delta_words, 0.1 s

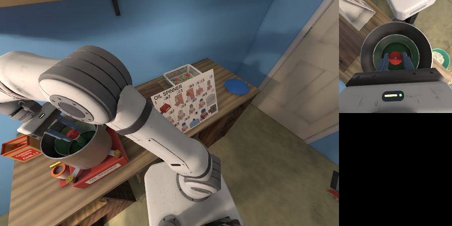R -368 415 218, 47 88 -8, -16 0 -99, 37. Base. Camera 689, 0 80 60, 100 0 0

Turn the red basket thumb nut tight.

R left 1 away 1 cw 1 close 13 B500500500
